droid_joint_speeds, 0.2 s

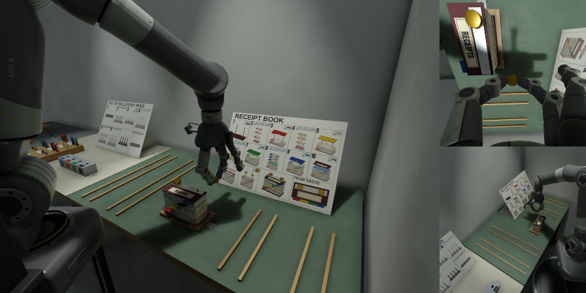R joints 58 9 1 117 -16 62 -41, 311 -371 131, 2 -1 -100, 84 -54 2, 19, tips 0 -23 175, 30 95 176, 0 19 177, -30 94 176. Torso joints 623. Base. Camera -286 -435 449, 93 7 -35, 7 -100 -3

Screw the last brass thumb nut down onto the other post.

[0.12, -0.15, 0.11, 0.09, -0.02, 0.08, -1.71, 0.97, 0.000, 0.000, 0.000, 0.000, 0.000, 0.000, 0.000, 0.000, 0.000, 0.000, 0.000, 0.000, 0.000, 0.000, 0.000, 0.00]
